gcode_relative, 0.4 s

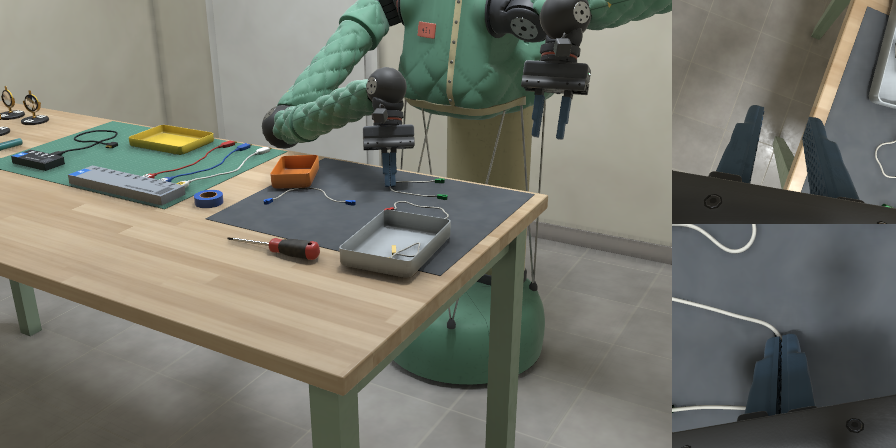R 736 259 17, 33 28 -90, 64 -77 0, 1. L 781 647 205, 41 11 -91, 25 -97 0, 32. Camera 2105 1286 644, -69 -60 -39, -64 77 -4

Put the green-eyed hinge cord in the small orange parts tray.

T1 G91 G1 X-23.0 Y45.8 Z55.1 A0.0 B0.0 C0.0 S0.0
T2 G91 G1 X0.4 Y-0.3 Z-0.1
